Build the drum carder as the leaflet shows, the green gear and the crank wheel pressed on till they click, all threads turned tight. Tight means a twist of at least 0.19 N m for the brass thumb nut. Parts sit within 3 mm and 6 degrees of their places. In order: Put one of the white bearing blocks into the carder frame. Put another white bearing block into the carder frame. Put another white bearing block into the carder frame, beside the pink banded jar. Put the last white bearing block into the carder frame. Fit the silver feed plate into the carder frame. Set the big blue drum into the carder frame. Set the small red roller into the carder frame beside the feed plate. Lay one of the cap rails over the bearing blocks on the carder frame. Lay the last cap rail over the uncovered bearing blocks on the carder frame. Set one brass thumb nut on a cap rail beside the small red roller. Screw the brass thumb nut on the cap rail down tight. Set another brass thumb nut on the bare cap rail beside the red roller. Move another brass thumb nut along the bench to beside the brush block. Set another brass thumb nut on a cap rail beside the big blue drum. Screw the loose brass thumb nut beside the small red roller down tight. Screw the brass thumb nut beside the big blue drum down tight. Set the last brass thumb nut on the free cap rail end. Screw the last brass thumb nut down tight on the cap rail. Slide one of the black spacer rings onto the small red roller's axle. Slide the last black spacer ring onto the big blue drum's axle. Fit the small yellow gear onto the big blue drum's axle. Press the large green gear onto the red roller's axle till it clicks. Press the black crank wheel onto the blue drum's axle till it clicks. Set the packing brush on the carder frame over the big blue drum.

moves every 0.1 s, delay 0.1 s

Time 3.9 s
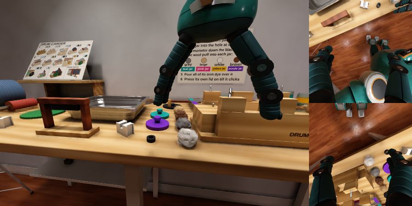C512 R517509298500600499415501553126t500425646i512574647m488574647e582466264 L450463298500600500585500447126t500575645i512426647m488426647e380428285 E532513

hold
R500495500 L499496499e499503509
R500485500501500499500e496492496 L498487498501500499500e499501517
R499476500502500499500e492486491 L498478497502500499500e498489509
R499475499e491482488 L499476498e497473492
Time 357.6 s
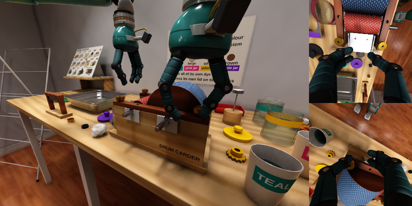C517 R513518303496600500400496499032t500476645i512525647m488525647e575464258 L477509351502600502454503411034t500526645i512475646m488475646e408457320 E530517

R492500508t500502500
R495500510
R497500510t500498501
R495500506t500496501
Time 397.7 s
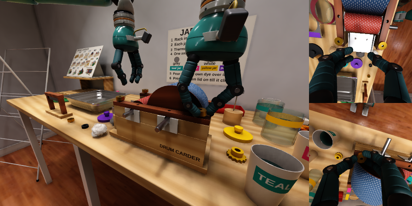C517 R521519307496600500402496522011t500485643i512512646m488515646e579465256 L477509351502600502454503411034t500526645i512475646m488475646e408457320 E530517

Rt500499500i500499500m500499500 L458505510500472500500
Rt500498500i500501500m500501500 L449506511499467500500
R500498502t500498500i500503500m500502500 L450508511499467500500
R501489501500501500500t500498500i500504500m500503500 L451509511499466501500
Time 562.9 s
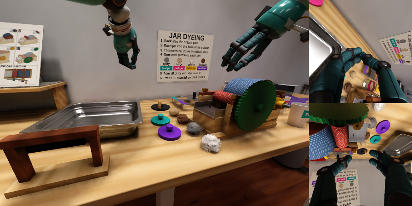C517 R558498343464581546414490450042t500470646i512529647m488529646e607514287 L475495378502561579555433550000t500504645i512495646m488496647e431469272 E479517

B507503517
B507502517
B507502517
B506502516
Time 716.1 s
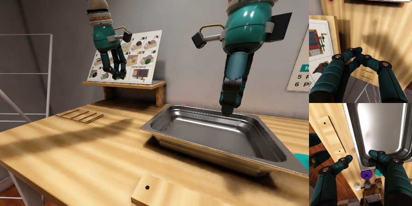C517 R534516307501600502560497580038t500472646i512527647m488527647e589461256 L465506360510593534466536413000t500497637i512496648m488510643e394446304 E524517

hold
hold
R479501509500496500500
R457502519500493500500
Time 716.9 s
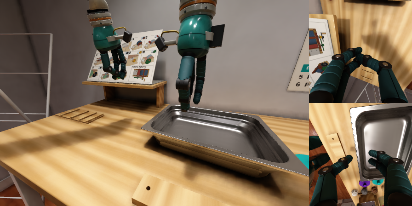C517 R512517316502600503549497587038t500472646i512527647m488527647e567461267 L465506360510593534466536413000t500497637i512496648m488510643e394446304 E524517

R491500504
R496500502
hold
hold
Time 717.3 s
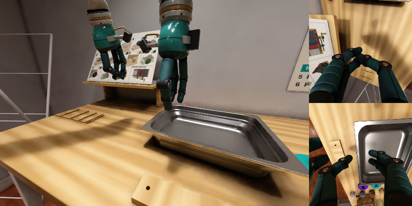C517 R508518318502600503547496588038t500472646i512527647m488527647e564461268 L465506360510593534466536413000t500497637i512496648m488510643e394446304 E524517

hold
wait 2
R498512501
R497523502
R497528501
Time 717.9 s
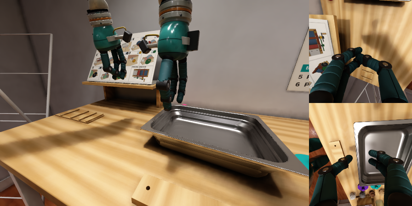C517 R507522319502600503547496588038t500472646i512527647m488527647e564464268 L465506360510593534466536413000t500497637i512496648m488510643e394446304 E524517

R499524501
R500515500
Li500498501
hold
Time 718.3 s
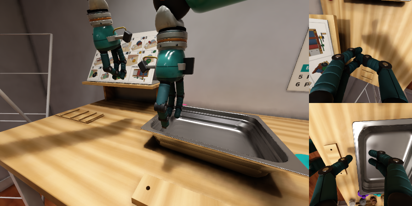C517 R507529319502600504547496588038t500472646i512527647m488527647e564467269 L465506360510593534466536413000t500497637i512496648m488510643e394446304 E524517

hold
Rt500505500i500496500m500496500
Rt500506500i500495500m500495500
Rt500506500i500495500m500495500
Rt500506500i500495500m500495500
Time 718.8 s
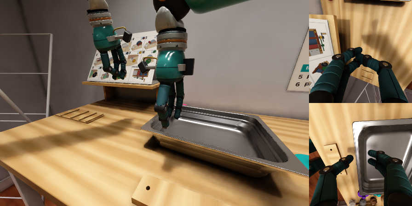C517 R507529319502600504547496588030t500476646i512524647m488524647e564467269 L465506360510593534466536413000t500497637i512496648m488510643e394446304 E524517

Rt500506500i500495500m500495500
Rt500506500i500495500m500495500
Rt500506500i500495500m500495500
Rt500506500i500495500m500495500
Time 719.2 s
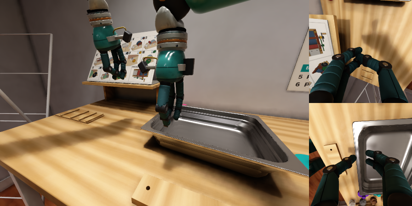C517 R507529319502600504547496588018t500483646i512518647m488518647e564467269 L465506360510593534466536413000t500497637i512496648m488510643e394446304 E524517

Rt500506500i500495500m500495500
Rt500506500i500495500m500495500
Rt500506500i500495500m500495500
Rt500506500i500495500m500495500
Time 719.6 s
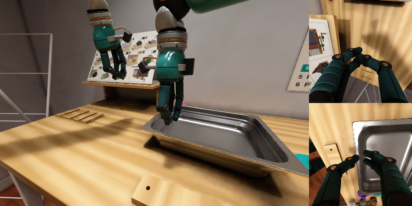C517 R507529319502600504547496588006t500490646i512513647m488513647e564467269 L465506360510593534466536413000t500497637i512496648m488510643e394446304 E524517

Ri500495500m500495500
Ri500495500m500495500
Ri500495500m500495500
Rt500504498i500497499m500497499 Li500498500
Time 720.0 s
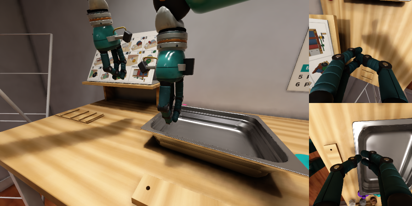C517 R507529319502600504547496588000t500495646i512507647m488507647e564467269 L465506360510593534466536413000t500497637i512496648m488510643e394446304 E524517

Rt500510494i500492496m500492496
Rt500515492i500489495m500489495
Rt500523485i500482490m500482490
Rt500520488i500484492m500484492 Li500498501
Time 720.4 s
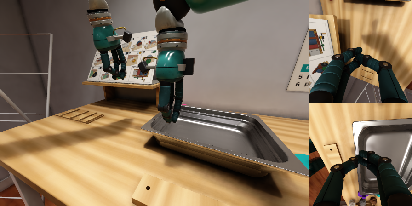C517 R507529319502600504547496588000t500498644i512504646m488504646e564467269 L465506360510593534466536413000t500497637i512496647m488510643e394446304 E524517

Rt500509493i500494495m500494495
Rt500487500i500511500m500511500
Rt500473502i500523502m500523502
Rt500473503i500523503m500523503
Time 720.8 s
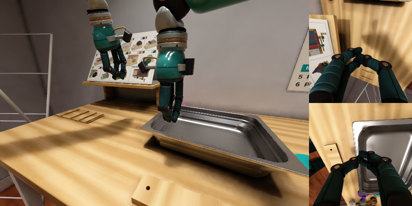C517 R507529319502600504547496588003t500490643i512511645m488511645e564467269 L465506360510593534466536413000t500497637i512496648m488510643e394446304 E524517

Ri500517502m500517502
hold
Rt500498500i500502499m500502499
hold
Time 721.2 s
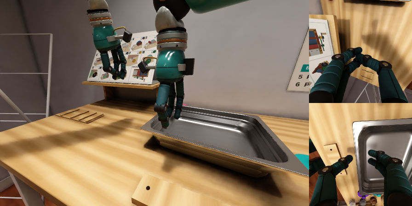C517 R507529319502600504547496588038t500472645i512527646m488527646e564467269 L465506360510593534466536413000t500497637i512496648m488510643e394446304 E524517

hold
hold
R500491500
R500481500
R500476500
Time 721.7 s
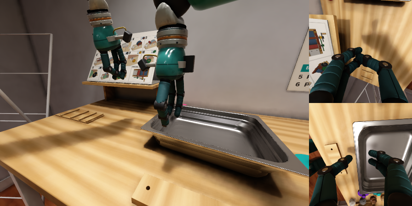C517 R507524319502600504547496588038t500472645i512527646m488527646e564465269 L465506360510593534466536413000t500497637i512496648m488510643e394446304 E524517

R499478500
R500484500
R500491500
R500496500
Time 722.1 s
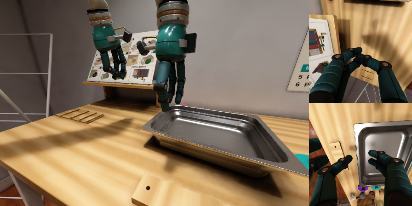C517 R507518319502600504547496588038t500472645i512527646m488527646e563461268 L465506360510593534466536413000t500497637i512496648m488510643e394446304 E524517

hold
R500499500
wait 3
Li500499500
hold
hold
R500512500
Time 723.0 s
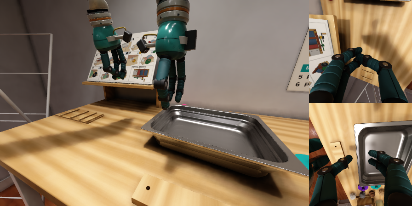C517 R507518319502600504547496588038t500472645i512527646m488527646e563461268 L465506360510593534466536413000t500497637i512496647m488510643e394446304 E524517

R500524500
R500529500
R500524500
R500514500
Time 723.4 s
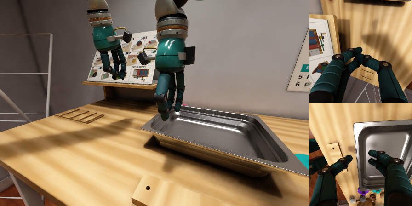C517 R507527319502600503547496588038t500472645i512527646m488527646e564467269 L465506360510593534466536413000t500497637i512496647m488510643e394446304 E524517

R500505500
hold
hold
Rt500504500i500497500m500497500
Rt500505500m500496500
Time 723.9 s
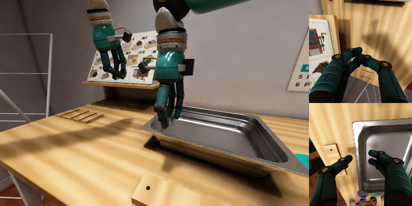C517 R507529319502600504547496588038t500472645i512527646m488527646e564467269 L465506360510593534466536413000t500497637i512496647m488510643e394446304 E524517

Ri500496500
Rt500505500i500496500m500496500
Rt500505500m500496500
Ri500496500
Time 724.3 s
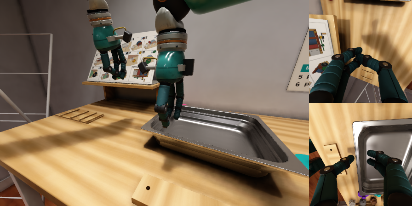C517 R507529319502600504547496588027t500478645i512522646m488522646e564467269 L465506360510593534466536413000t500497637i512496647m488510643e394446304 E524517

Rt500505500m500496500
Rt500504500i500496500m500496500
Rt500504500
Rt500504500i500496500m500496500
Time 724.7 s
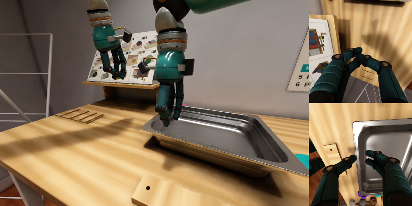C517 R507529319502600504547496588017t500484645i512518646m488517646e564467269 L465506360510593534466536413000t500497637i512496647m488510643e394446304 E524517

Rt500504500m500496500
Rt500504500i500497500
Rt500504500i500497500m500496500
Rt500504500i500497500m500496500
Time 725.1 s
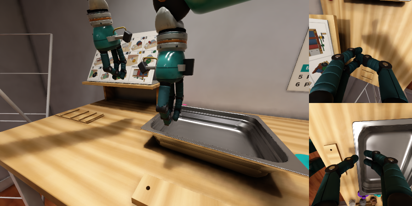C517 R507529319502600504547496588010t500488645i512515646m488514646e564467269 L465506360510593534466536413000t500497637i512496647m488510643e394446304 E524517

Rt500504500i500496500
Rt500504500m500496500
Rt500504500i500496500m500496500
Rm500496500
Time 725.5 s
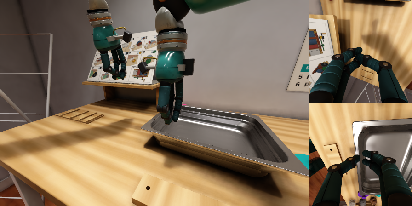C517 R507529319502600504547496588001t500492645i512511646m488510646e564467269 L465506360510593534466536413000t500497637i512496647m488510643e394446304 E524517

Ri500496500m500496500
Rm500496500
Ri500496500
Ri500496500
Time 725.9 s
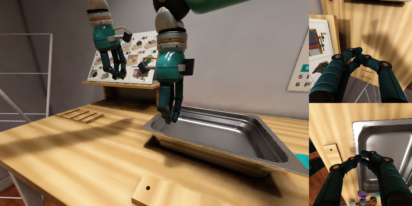C517 R507529319502600504547496588000t500494645i512508646m488506646e564467269 L465506360510593534466536413000t500497637i512496647m488510643e394446304 E524517

Rt500503499i500499500m500498499
Rt500508496i500497498m500495497
Rt500501498i500503499m500501499
Rt500486501i500513501m500514501
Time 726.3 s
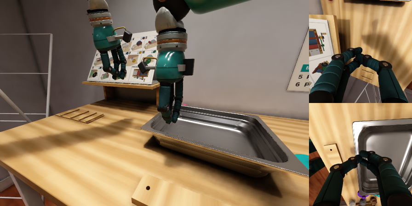C517 R507529319502600504547496588000t500496644i512506645m488505646e564467269 L465506360510593534466536413000t500497637i512496647m488510643e394446304 E524517

Rt500477501i500520501m500521501
Rt500478501i500518501m500520501
hold
hold
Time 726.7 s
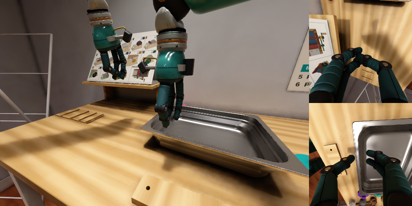C517 R507529319502600504547496588034t500474645i512525647m488525647e564467269 L465506360510593534466536413000t500497637i512496647m488510643e394446304 E524517

hold
Ri500501500
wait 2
R500490500
R500481500
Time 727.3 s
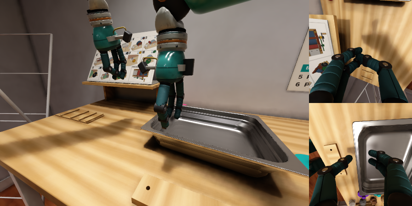C517 R507529319502600503547496588038t500472645i512527647m488527647e564467269 L465506360510593534466536413000t500497637i512496647m488510643e394446304 E524517

R500476500
R500478499
R500484500
R500491500
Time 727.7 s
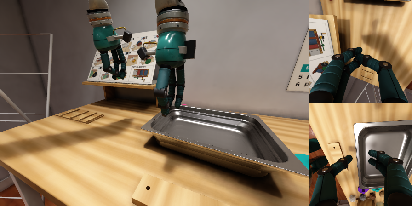C517 R507519319502600504547496588038t500472645i512527647m488527647e563462268 L465506360510593534466536413000t500497637i512496647m488510643e394446304 E524517

R500496500
R500497500
hold
hold
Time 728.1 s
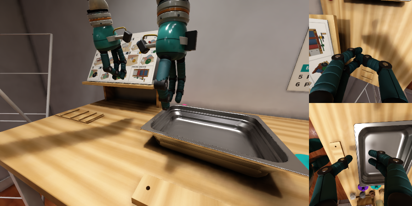C517 R507517319502600504547496588038t500472645i512527647m488527647e563461268 L465506360510593534466536413000t500497637i512496647m488510643e394446304 E524517

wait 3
E493505
E472520
E440542
E406565
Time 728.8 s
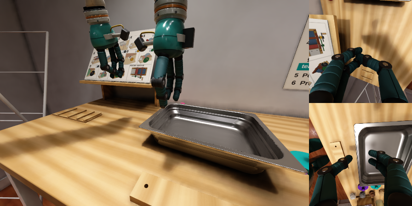C519 R502517319502600504541496591038t500472645i512527647m488527647e561460272 L458505358508593535471536411000t500497637i512496647m488510643e390445297 E520520

E378584
E363594
E361595
E373587
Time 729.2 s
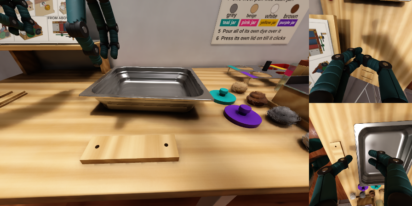C542 R453510309499600504484496599038t500472645i512527647m488527647e528454303 L395498317487593534526536410000t500497637i512496647m488510643e372439229 E487543

E399570
E434546
hold
hold
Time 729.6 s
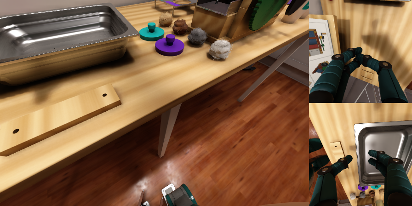C556 R431507293498600503452496587038t500472645i512527647m488527647e504450312 L373495280477593527554536424000t500497637i512496647m488510643e382435189 E467556

hold
hold
hold
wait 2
E513500
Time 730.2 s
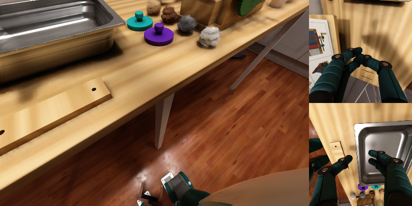C557 R429507291498600503449496586038t500472645i512527647m488527647e502450312 L372495276476593527557536426000t500497637i512496647m488510643e383435186 E466557

E539500
E571500
E593500
E595500
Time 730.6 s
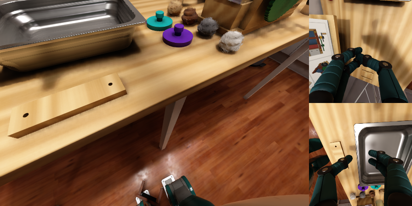C557 R443507305499600504471496596038t500472645i512527647m488527647e519450309 L385495305483593531538536415000t500497637i512496647m488510643e374435214 E479557

E576500
hold
hold
hold
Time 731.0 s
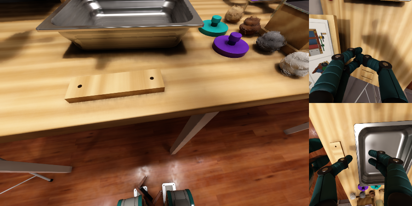C557 R463507317500600504496496600038t500472645i512527647m488527647e537450301 L406495331492593535515536408000t500497637i512496647m488510643e372435247 E494557

hold
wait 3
B498500500
B492500500
B483500500
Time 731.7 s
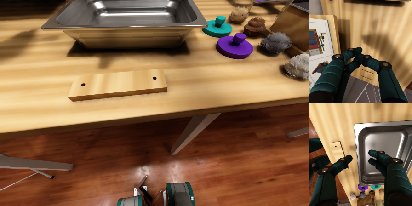C557 R463507317500600504497496600038t500472645i512527647m488527647e537450300 L406495332492593535514536408000t500497637i512496647m488510643e373435247 E494557

B473500500
B463500499
B455500499
B448500499
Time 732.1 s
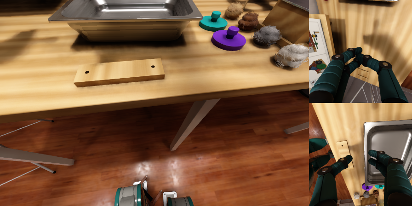C557 R463507317500600504497496600038t500472645i512527647m488527647e537450298 L406495332492593535514536408000t500497637i512496647m488510643e373435245 E494557

R500500499 B442500500
B437500500
B434500499
B432500499
